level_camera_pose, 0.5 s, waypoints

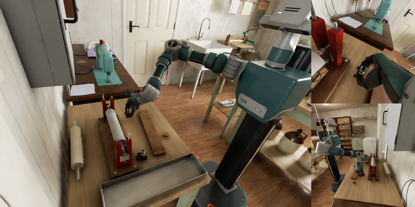R -94 550 718, -25 96 -11, -42 0 91, 29, tips 15 24 124, 24 68 125, 6 69 125, -10 42 56, -22 42 51. Base. Camera 1339, 6 55 84, 99 -10 0
R476638430475596489458500591029t500500500i500500500m500500500r500500500l500500500 B500500500

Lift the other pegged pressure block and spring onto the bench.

R477644430475596488458500591015t502525492i498487496m499486495l501499501
